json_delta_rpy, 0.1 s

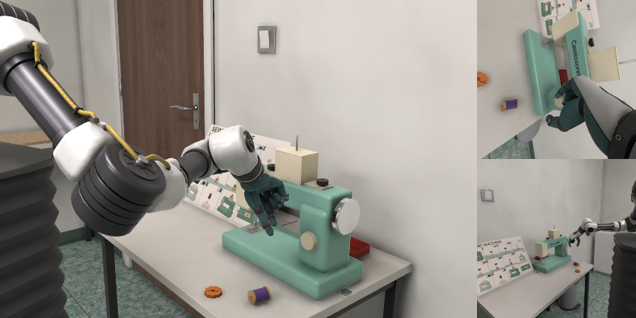R 411 -468 177, 8 -40 -91, 95 32 -6, 27, tips 15 18 124, 15 76 126, 6 44 75, -10 40 66, -21 39 60. Base. Camera -429 -879 559, 84 49 -24, 51 -86 1

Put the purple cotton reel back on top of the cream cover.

{"arm": {"position": {"x": -3.1, "y": 2.3, "z": -9.0}, "rotation": {"roll": -1.7, "pitch": -0.2, "yaw": 3.9}}}
